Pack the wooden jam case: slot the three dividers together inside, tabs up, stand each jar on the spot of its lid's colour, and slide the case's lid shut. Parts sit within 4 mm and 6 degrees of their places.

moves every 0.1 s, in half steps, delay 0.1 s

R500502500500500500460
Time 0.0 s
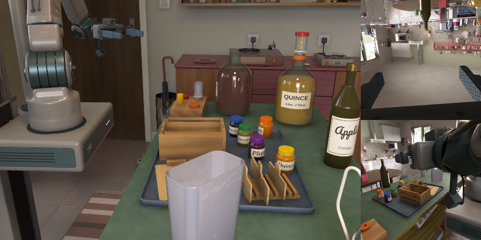C521 R461530554585507448552503585110e403462526

R505506491503502501460
R515512477508504503460
R531520458514508507460
R545528439520512512460
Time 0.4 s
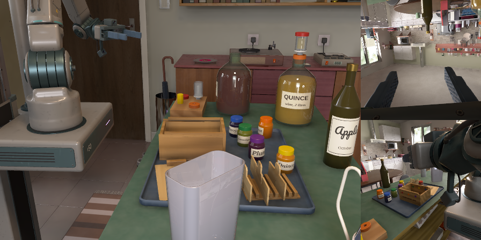C521 R463531551584510446554501584053e404462525

R554534425525514514484
R556536420527516515500
R558538417527518515500
R558538417527516515500
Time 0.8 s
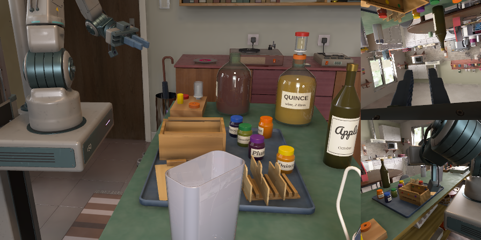C521 R475538534576529441563492577022e410458516

R558538419527516515500
R558538419527516515500
R559538421527516515500
R557538421527516515500
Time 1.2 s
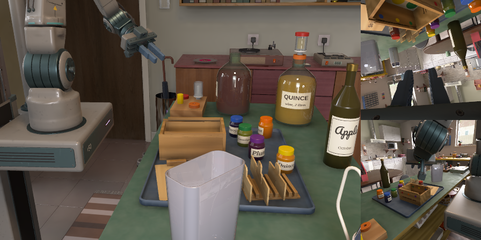C521 R488546517564549440573485566022e416454504

R557538422527516515500
R558538423527516515500
R558536423527516515500
R558536423527516515500
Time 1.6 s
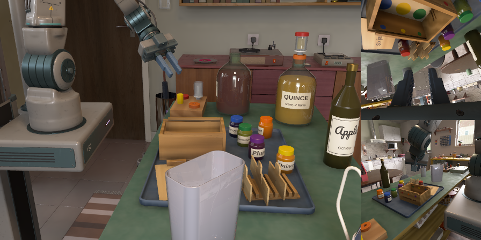C521 R500554499550567445583481553022e420453497

R558536423527516515500
R559536425527516515500e536508520
R559536425527518515500
R561536426529516512500
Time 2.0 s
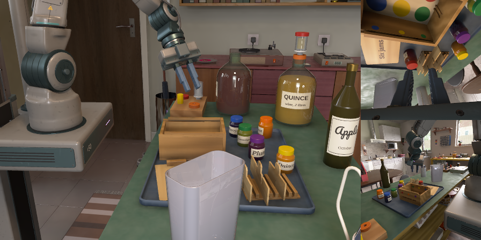C521 R513562482535582455591482538022e427455499

R560536424529516514500
R560534423527516515500
R559534425527516515500
R559536425529516514500
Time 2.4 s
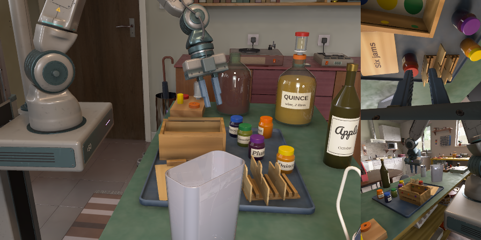C521 R526569466520593469596486523022e445460500

R558534423529516514500
R558534423527516515500
R558532428527516513500
R555532433526516511500
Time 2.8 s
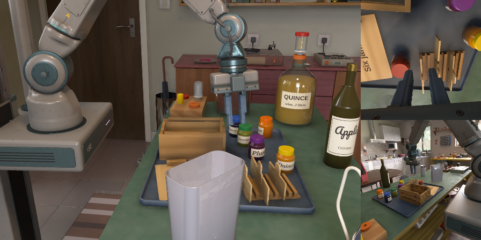C521 R540576448506599490600495508022e469472484

R541532447519512510500e558554451
R522536470510506505500e537538475
R509526490504502500500
R501512497
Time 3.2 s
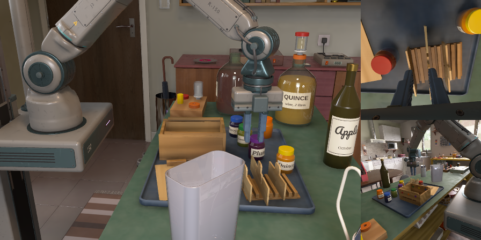C521 R546582440500600500600500502022e478480476

hold
hold
hold
hold
hold
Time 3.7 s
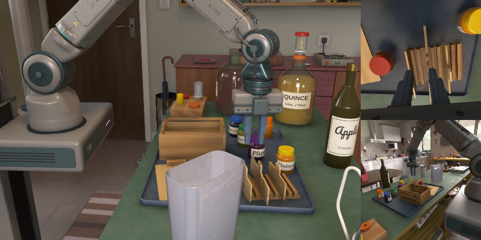C521 R546583440501600500600499502022e479481476

R500504500
hold
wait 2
R505516491
R510532483
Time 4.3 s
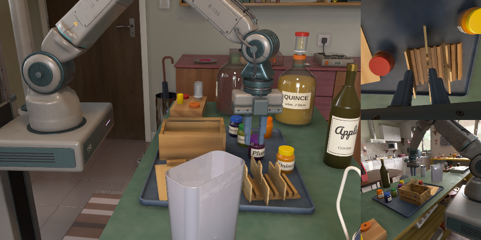C521 R546583440501600500600499502022e480482475

R516550476
R516558474499498503500
R511552485
R504542494
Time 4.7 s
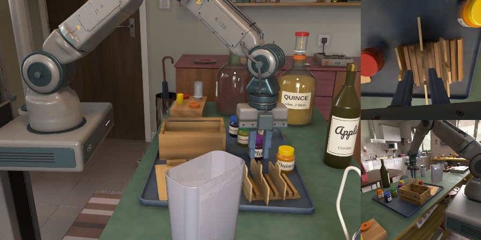C521 R549592436500600500600500502022e484488472

R500522500
hold
hold
R500502500499500498478
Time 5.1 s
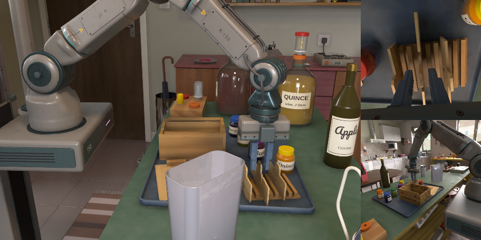C521 R549597435500600499600500503022e487491471

hold
hold
hold
R500500500
R500492500
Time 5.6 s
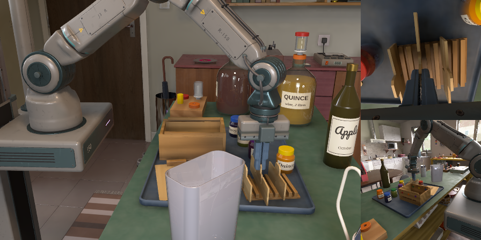C521 R549597435500600499600500503002e486491471

R500482500
R500470500
R500462500
R500450500
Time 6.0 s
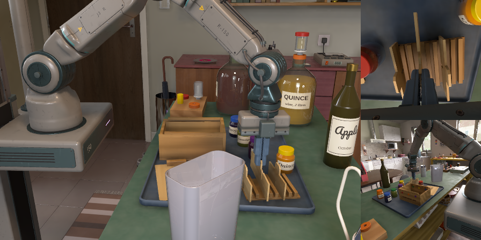C521 R549594435500600499600500503002e485489472

R497438503503504501500
R490426513503512501500e468460521
R482424524500522500500
R473448536498530501500
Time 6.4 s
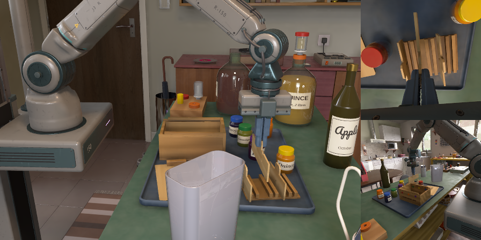C521 R549580436500600500600500498002e480483474

R469478540501534502500
R469496540501536502500
R469500540500538500500
R469502542500538500500
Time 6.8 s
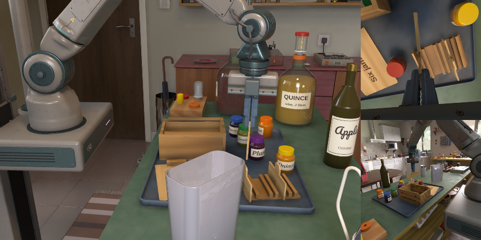C521 R542573444500600500597500474002e473475481

R469502542501536502500
R469502542501536502500
R468502543500536500500
R468502543500536500500
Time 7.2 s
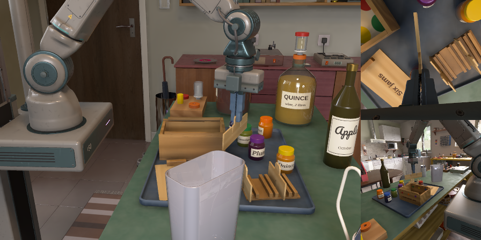C521 R535573455500600500584500446002e466470489

R469502542500536500500
R469502542501536502500
R469502540501536502500e469486531
R469502540500536500500
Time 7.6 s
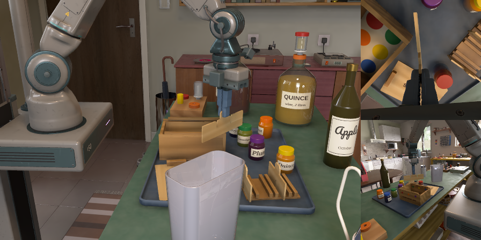C521 R529573463500600500569500427002e462467493

R469502542498536501500
R469502542498536501500
R469502540500538500500
R469502542501538502500
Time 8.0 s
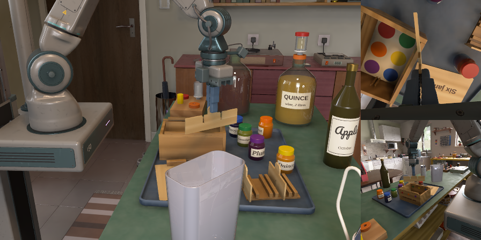C521 R522573472500600500546499411002e456465499

R469502542501536502500
R469502542500536500500
R469502540500536500500
R470502538500534500500
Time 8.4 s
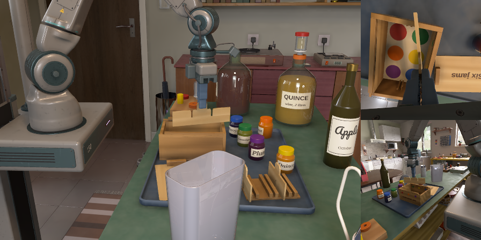C521 R516573481500600500520500402002e449462502

R473504536500532500500
R480512525500524500500
R489518515500514500500
R496514506
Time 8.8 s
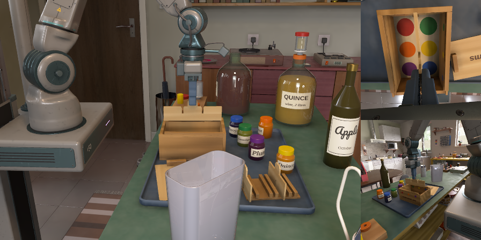C521 R510574488501600500497500400002e444461504

hold
hold
hold
R503510503
